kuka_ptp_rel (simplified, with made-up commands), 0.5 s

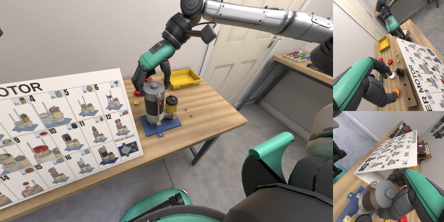R joints 129 59 -110 110 134 -64 -48, 425 -123 194, -1 1 -100, -1 100 1, 66, tips 15 6 125, 24 88 126, 6 87 125, -10 43 56, -22 41 51. L joints 107 51 -60 81 117 -99 -37, 495 212 337, 1 0 -100, -18 98 0, 41, tips 15 -19 124, 24 -75 126, 6 -75 126, -10 -40 66, -21 -39 59. Torso joints 232. Base. Camera 137 -33 420, 60 -30 -75, -39 -92 5

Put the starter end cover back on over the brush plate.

R: PTP_REL {A1 1.73, A2 -0.65, A3 -0.62, A4 -0.88, A5 1.56, A6 -0.94, A7 -0.57}
R: GRIP(69.5)
R: SET_thumb({thumb_x -0.4, thumb_y -19.7, thumb_z 0.9})
R: SET_index({index_x 0.5, index_y 9.2, index_z 0.0})
R: SET_middle({middle_x 0.0, middle_y 11.4, middle_z 1.3})
L: PTP_REL {A1 0.06, A2 0.01, A3 0.03, A4 0.02, A5 0.02, A6 -0.03, A7 0.04}
L: GRIP(41.0)
